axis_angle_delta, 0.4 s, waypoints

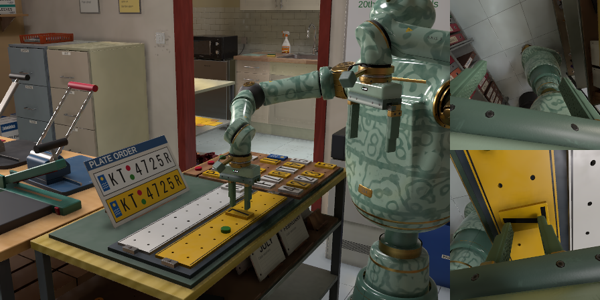R 469 -159 68, 0 1 -100, 57 -82 -1, 38. L 365 266 357, 0 0 -100, 0 -100 0, 110. Base. Camera 1031 1072 629, -37 -89 -28, -92 39 -1

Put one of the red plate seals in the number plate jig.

right position: 0.0 0.0 1.8
left position: 0.0 0.0 -0.1
base: 0.0 0.0 0.0
